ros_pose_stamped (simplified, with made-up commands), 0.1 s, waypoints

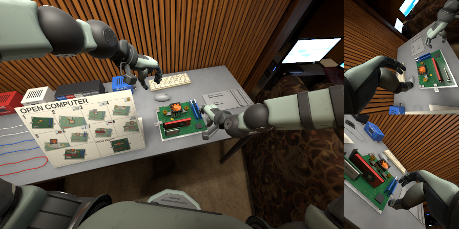R 465 -92 161, 20 11 -97, 91 35 22, 50, tips 12 8 105, 20 70 106, 6 70 105, -8 34 55. L 464 120 342, 4 0 -100, -78 63 -4, 32, tips 13 -17 104, 20 -62 105, 5 -62 105, -8 -34 55. Base. Head 7 54. Camera 126 8 650, 58 7 -81, 12 -99 0
right_pose: {position: {x: 0.4654, y: -0.0919, z: 0.1610}, orientation: {x: 0.561, y: 0.820, z: 0.100, w: 0.052}}
right_gripper: {position: 0.0498}
right_thumb: {thumb_x: 0.0124, thumb_y: 0.0081, thumb_z: 0.1047}
right_index: {index_x: 0.0201, index_y: 0.0704, index_z: 0.1057}
right_middle: {middle_x: 0.0057, middle_y: 0.0705, middle_z: 0.1053}
right_ring: {ring_x: -0.0083, ring_y: 0.0340, ring_z: 0.0553}
left_pose: {position: {x: 0.4641, y: 0.1197, z: 0.3419}, orientation: {x: -0.432, y: 0.901, z: -0.011, w: 0.019}}
left_gripper: {position: 0.0322}
left_thumb: {thumb_x: 0.0129, thumb_y: -0.0169, thumb_z: 0.1043}
left_index: {index_x: 0.0198, index_y: -0.0616, index_z: 0.1053}
left_middle: {middle_x: 0.0050, middle_y: -0.0618, middle_z: 0.1054}
left_ring: {ring_x: -0.0081, ring_y: -0.0337, ring_z: 0.0552}
base: {forward: 0.0000, left: 0.0000, turn_left: 0.000}
head: {pan: 0.121, tilt: 0.949}

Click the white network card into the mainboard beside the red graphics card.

right_pose: {position: {x: 0.4754, y: -0.1539, z: 0.1805}, orientation: {x: 0.561, y: 0.820, z: 0.095, w: 0.055}}
right_gripper: {position: 0.0502}
right_thumb: {thumb_x: 0.0125, thumb_y: 0.0076, thumb_z: 0.1046}
right_index: {index_x: 0.0201, index_y: 0.0707, index_z: 0.1057}
right_middle: {middle_x: 0.0056, middle_y: 0.0708, middle_z: 0.1054}
right_ring: {ring_x: -0.0083, ring_y: 0.0340, ring_z: 0.0554}
left_pose: {position: {x: 0.4639, y: 0.1197, z: 0.3422}, orientation: {x: -0.431, y: 0.902, z: -0.011, w: 0.017}}
left_gripper: {position: 0.0321}
left_thumb: {thumb_x: 0.0129, thumb_y: -0.0172, thumb_z: 0.1043}
left_index: {index_x: 0.0201, index_y: -0.0622, index_z: 0.1052}
left_middle: {middle_x: 0.0044, middle_y: -0.0624, middle_z: 0.1049}
left_ring: {ring_x: -0.0082, ring_y: -0.0336, ring_z: 0.0553}
base: {forward: 0.0001, left: -0.0002, turn_left: 0.000}
head: {pan: 0.128, tilt: 0.939}
